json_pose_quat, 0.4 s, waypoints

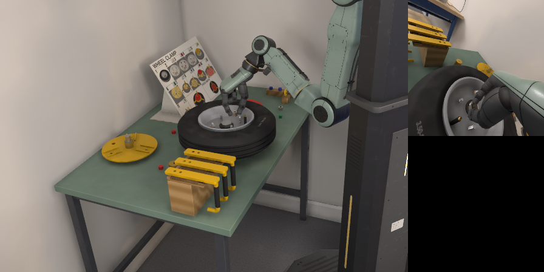R 456 199 897, 0 -1 -100, 33 95 -1, 4, tips 21 40 148, 22 73 150, 8 54 75, -14 52 68. Base. Camera -956 907 1647, 82 -33 -47, -42 -91 -8
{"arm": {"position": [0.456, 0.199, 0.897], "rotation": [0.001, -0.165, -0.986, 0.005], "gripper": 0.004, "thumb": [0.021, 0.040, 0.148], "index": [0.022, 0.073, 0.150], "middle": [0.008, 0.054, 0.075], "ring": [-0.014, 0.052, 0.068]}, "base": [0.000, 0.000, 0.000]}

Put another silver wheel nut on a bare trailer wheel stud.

{"arm": {"position": [0.440, 0.221, 0.883], "rotation": [0.001, -0.125, -0.992, -0.001], "gripper": 0.000, "thumb": [0.021, 0.050, 0.145], "index": [0.023, 0.062, 0.147]}, "base": [0.000, 0.000, -0.001]}
